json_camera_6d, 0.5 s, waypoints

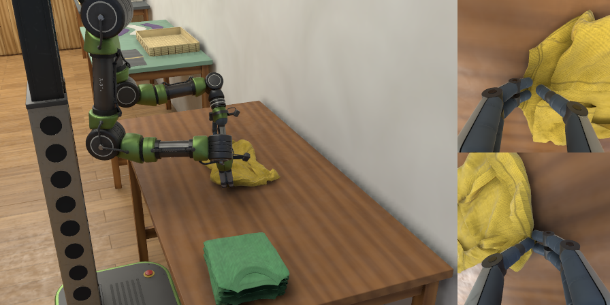R -3 99 1757, 11 72 68, 3 68 -73, 0, tips 0 -8 144, 12 5 146, -12 5 145. L -32 -40 2077, 3 90 43, 31 40 -86, 5, tips 0 12 145, 12 -10 146, -12 -11 146. Base. Camera 876, -3 -90 -43
{"right": {"position": [-0.003, 0.099, 1.757], "rotation": [0.994, -0.100, -0.054, 0.030, 0.685, -0.728], "gripper": 0.000, "thumb": [0.000, -0.008, 0.144], "index": [0.012, 0.005, 0.146], "middle": [-0.012, 0.005, 0.145]}, "left": {"position": [-0.032, -0.040, 2.077], "rotation": [0.950, -0.158, 0.269, 0.311, 0.402, -0.861], "gripper": 0.005, "thumb": [0.000, 0.012, 0.145], "index": [0.012, -0.010, 0.146], "middle": [-0.012, -0.011, 0.146]}, "base": [0.000, 0.000, 0.000]}

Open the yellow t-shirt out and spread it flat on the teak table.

{"right": {"position": [-0.005, 0.097, 1.763], "rotation": [0.993, -0.111, -0.026, 0.058, 0.684, -0.727], "gripper": 0.000, "thumb": [0.000, 0.002, 0.140], "index": [0.012, -0.005, 0.142], "middle": [-0.012, -0.001, 0.143]}, "left": {"position": [-0.040, -0.046, 2.095], "rotation": [0.950, -0.156, 0.270, 0.311, 0.405, -0.860], "gripper": 0.006, "thumb": [0.000, 0.012, 0.145], "index": [0.012, -0.011, 0.147], "middle": [-0.012, -0.012, 0.147]}, "base": [0.000, 0.000, 0.000]}
